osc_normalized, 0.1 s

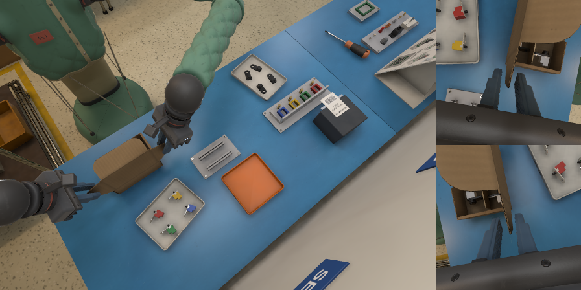R 817 -147 1036, 0 44 -90, 100 -1 0, 20. L 822 74 1034, -1 -44 -90, -100 2 0, 20. Base. Camera 1102 27 1692, -27 24 -93, 61 79 3

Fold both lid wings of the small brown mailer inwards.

[0.000, 0.000, 0.000, 0.000, 0.000, 0.000, 0.97, 0.000, 0.000, 0.000, 0.000, 0.000, 0.000, 0.94, 0.000, 0.000, 0.000]
